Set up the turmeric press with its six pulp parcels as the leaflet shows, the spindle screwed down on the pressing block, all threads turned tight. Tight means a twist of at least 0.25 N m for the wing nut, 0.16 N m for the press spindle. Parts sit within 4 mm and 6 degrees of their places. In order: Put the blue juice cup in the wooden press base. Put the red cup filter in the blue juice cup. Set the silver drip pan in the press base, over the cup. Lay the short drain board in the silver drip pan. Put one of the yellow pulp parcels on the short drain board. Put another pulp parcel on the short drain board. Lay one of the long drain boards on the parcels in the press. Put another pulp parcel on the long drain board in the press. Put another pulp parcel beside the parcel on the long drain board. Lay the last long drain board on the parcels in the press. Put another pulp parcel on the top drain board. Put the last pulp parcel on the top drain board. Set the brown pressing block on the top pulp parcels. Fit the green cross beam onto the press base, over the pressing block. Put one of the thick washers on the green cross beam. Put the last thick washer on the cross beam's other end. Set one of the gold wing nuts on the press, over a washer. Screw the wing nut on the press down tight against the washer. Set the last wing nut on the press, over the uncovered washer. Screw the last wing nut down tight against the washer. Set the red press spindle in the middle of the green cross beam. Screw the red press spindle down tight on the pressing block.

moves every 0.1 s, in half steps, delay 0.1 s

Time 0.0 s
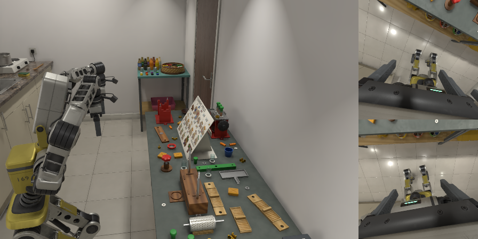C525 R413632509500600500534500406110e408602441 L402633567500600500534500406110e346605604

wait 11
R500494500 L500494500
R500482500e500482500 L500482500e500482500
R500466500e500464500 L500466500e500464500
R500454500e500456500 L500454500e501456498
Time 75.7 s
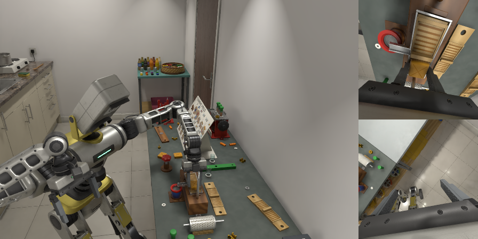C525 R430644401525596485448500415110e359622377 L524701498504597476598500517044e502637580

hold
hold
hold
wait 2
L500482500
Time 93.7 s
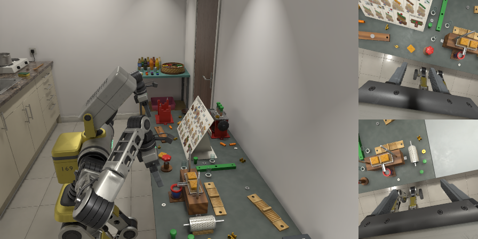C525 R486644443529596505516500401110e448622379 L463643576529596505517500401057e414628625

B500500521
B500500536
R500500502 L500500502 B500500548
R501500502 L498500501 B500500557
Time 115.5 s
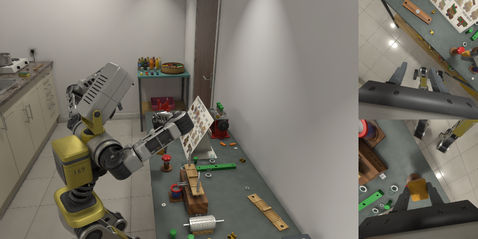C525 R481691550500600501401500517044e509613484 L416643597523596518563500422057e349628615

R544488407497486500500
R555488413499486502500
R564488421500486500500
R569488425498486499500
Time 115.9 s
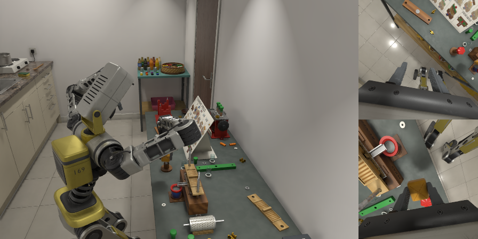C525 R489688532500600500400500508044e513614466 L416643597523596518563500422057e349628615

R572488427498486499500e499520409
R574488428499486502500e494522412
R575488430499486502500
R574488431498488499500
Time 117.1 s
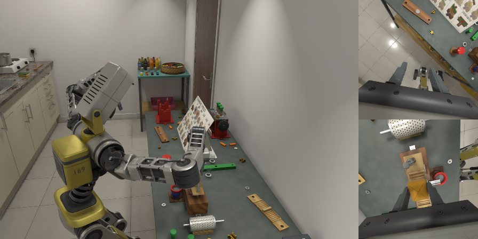C525 R524686498500600500401500485044e510629427 L416643597523596518563500422057e349628615

hold
hold
hold
R498512499
R498524496
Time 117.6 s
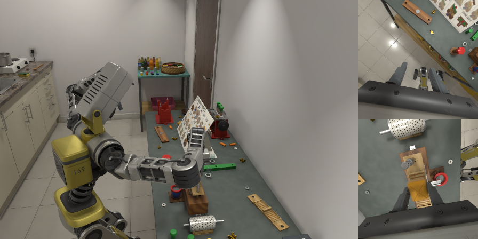C525 R524687498500600500401500485044e510629427 L416643597523596518563500422057e349628615

R498526496
R500522497
R500520500
R500518500
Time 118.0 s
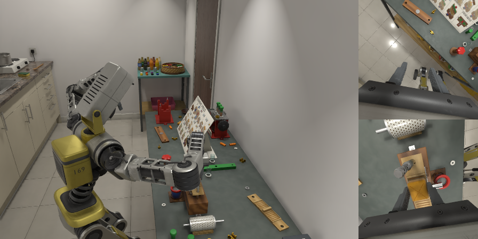C525 R524692497500600500401500485044e510631427 L416643596523596518563500422057e349628615

R500516500
R500512500
R500508500
hold
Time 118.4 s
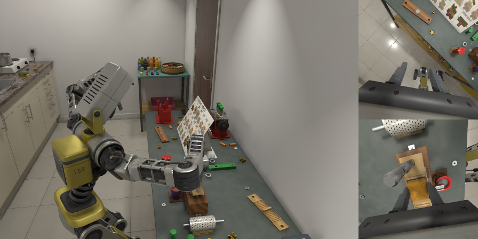C525 R524695497500600500401500485044e510632427 L416643596523596518563500422057e349628615

hold
R500500500500500500513
hold
hold
hold
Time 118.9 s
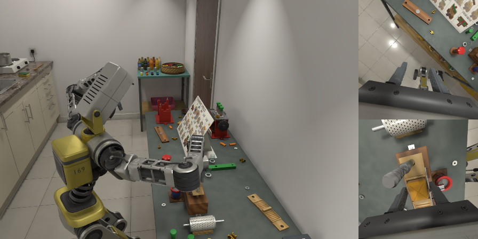C525 R524695497500600500401500485057e510632427 L416643597523596518563500422057e349628615

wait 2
R500480500
R500458500500502500500
R500434500498512499500
R501418498497522500509
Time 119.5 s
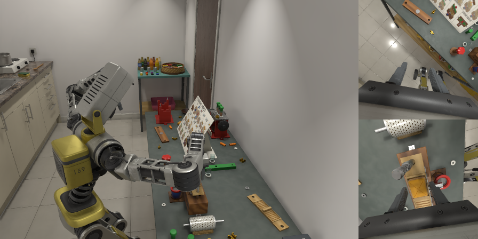C525 R524691497500600500401500485057e510631427 L416643597523596518563500422057e349628615

R506418492494528501500
R514426483494532501500
R524440468494534501500
R534454455494534501500
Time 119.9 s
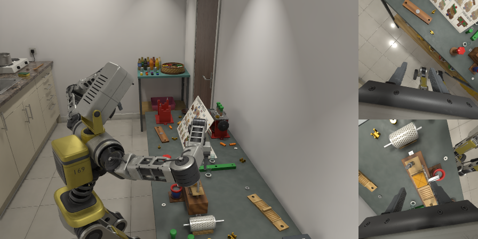C525 R526671494500600496400500509066e508626427 L416643597523596518563500422057e349628615

R545466444493536502500
R553474438493536502500
R553478435494534501500e490502484
R553480435494532501500
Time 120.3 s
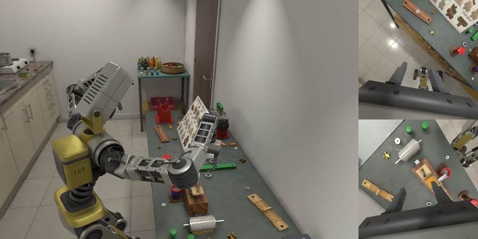C525 R536664482497600492407499536066e506627423 L416643597523596518563500422057e349628615

R549482439494530501500
R540486450496526502500
R529490464496518502500
R518494478497510500500
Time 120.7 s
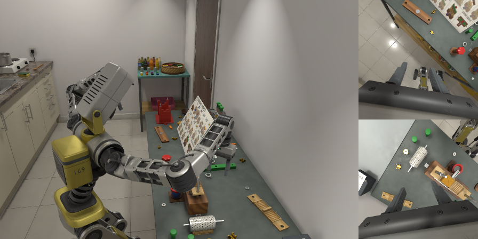C525 R546660469493599491417500555066e506627422 L416643596523596518563500422057e349628615

R508498491
hold
R500500500500500500500
hold
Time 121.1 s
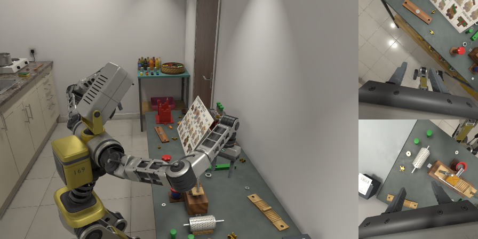C525 R548660467493599490418500558066e506627422 L416643597523596518563500422057e349628615

hold
B500500505
B500500513
B500500523
R500500503 B500500532
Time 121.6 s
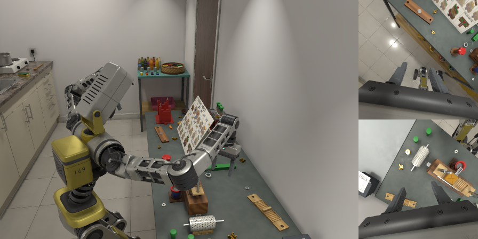C525 R549660473493599490416500554066e509627426 L413643597522596519566500425057e345628613

B500500540
L499500501 B500500548
B500500555
R500500503 B500500561
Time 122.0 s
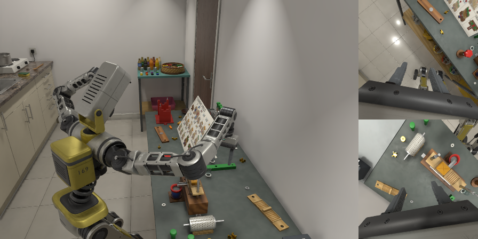C525 R551660495495599489409500542066e518627443 L398643598519596522576500435057e328628604

L499500498 B500500567
B500500572
B500500575
B500500578
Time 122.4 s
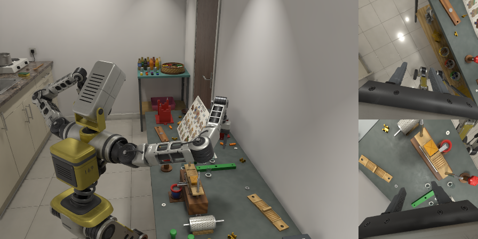C525 R548660524497599488403500524066e525627462 L379643595515596525587500451057e312628591

B500500579
B500500579
B500500578
B500500576
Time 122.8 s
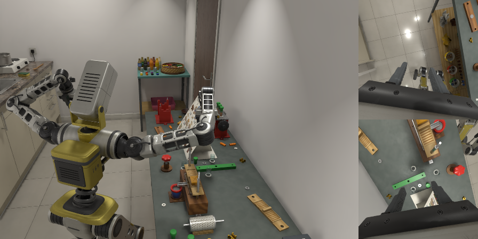C525 R537660559500599487400500499066e530627493 L356643587508596528596500474057e292628566

B500500573
B500500569
B500500563
B500500557
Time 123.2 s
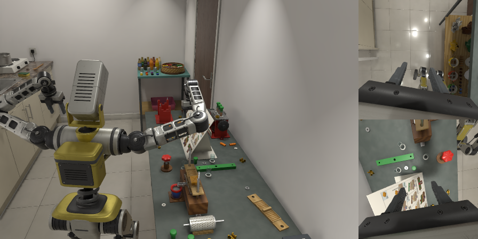C525 R520660587503599488403500477066e527627523 L337643574502596529600500496057e279628540

B500500550
B500500543
R502500498 B500500535
B500500526
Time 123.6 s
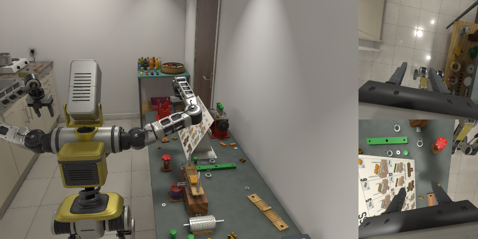C525 R505660605505599488408500462066e521627545 L325643563497596529599500512057e274628516

L502500502 B500500516
R502500498 B500500507
B502500501
B506500500
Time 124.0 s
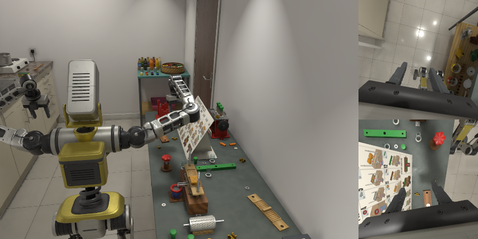C525 R502660608505599489409500459066e519627549 L324643561496596529599500515057e273628513

B511500500
B516500500
B521500500
B526500501
